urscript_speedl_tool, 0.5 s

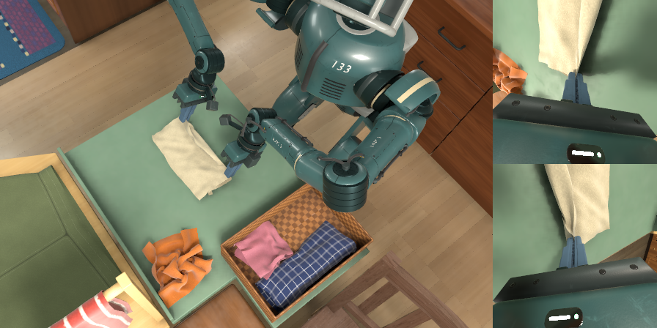R -126 1180 688, -36 89 -27, -71 -45 -54, 2. L 7 1181 520, -36 90 -26, 71 44 55, 2. Base. Camera 1212, 4 91 42, 100 -4 0

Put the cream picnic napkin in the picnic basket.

speedl(in_tool([0.001, -0.035, 0.009, -0.02, -0.01, 0.00]), a=5) # right
rq_move(255) # right
speedl(in_tool([0.000, 0.035, 0.009, 0.03, -0.01, 0.01]), a=5) # left
rq_move(255) # left
set_base([0.000, 0.000, 0.000])
